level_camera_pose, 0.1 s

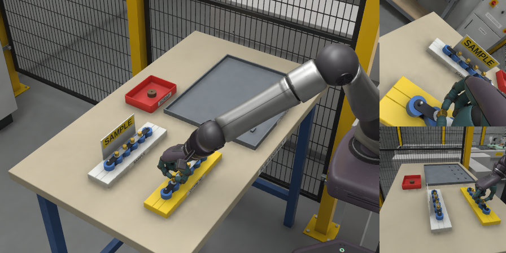R -44 1073 1082, 0 100 0, -83 0 55, 2, tips 18 34 106, 18 58 108, 7 44 65, -10 42 57, -22 41 52. Camera 1125, 0 63 78, 100 0 0
R489768520500600500417500555002t500500500i500500500m500500500r500500500l500500500

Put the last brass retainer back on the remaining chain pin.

R489769521500600500417500555000t500503498i500496498l501499500
